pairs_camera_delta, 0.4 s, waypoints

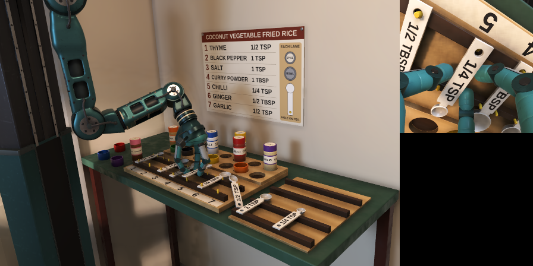R -18 115 1118, 7 96 28, -68 -16 72, 26, tips 0 -26 151, 17 10 153, -17 10 153. Base. Camera 479, -7 -96 -28

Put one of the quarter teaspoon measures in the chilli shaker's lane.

position x=+1 y=+11 z=+3 rotation rx=+4.3 ry=-1.4 rz=+3.1 grip=-3 thumb thumb_x=+0 thumb_y=+2 thumb_z=-1 index index_x=-1 index_y=-1 index_z=+0 middle middle_x=+0 middle_y=-1 middle_z=+0 | base forward=+0 left=+0 turn_left=+0.1
